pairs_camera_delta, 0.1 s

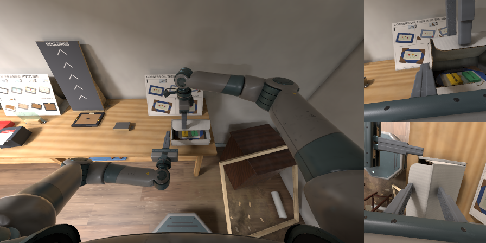R 9 4 712, 0 72 70, -1 -70 72, 65. L -82 71 733, 3 -68 73, 100 0 -4, 0. Base. Head 0 48. Camera 713, 0 -67 -75

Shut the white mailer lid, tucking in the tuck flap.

R: position x=+0 y=+19 z=+4 rotation rx=+6.9 ry=+0.4 rz=+0.4 | L: position x=-2 y=-10 z=+26 rotation rx=-10.1 ry=+7.8 rz=+13.2 grip=+1 | base forward=+0 left=+0 turn_left=+0.0
